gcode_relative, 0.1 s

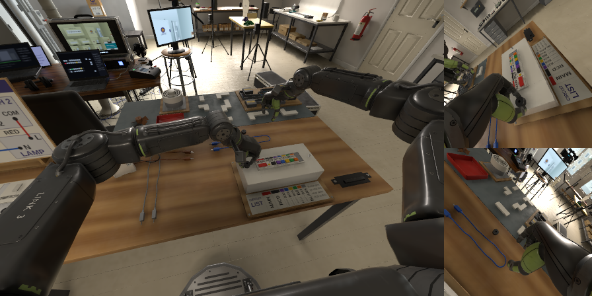R 650 -309 155, -1 1 -100, 95 32 0, 29, tips 15 16 125, 15 76 125, 6 44 74, -10 40 66, -21 40 60. L 444 -162 99, 1 1 -100, -22 98 1, 10, tips 16 -30 124, 15 -64 125, 6 -45 62, -10 -43 56, -22 -41 51. Camera 104 -15 562, 68 -11 -73, -16 -99 0

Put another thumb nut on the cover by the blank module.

T1 G91 G1 X11.3 Y16.8 Z-1.6 A-0.2 B-0.1 C1.8 S28.8
T1 M100 (little) -0.3 -1.1 -0.1
T2 G91 G1 X0.4 Y0.6 Z0.0 A0.0 B0.0 C-8.0 S0.0
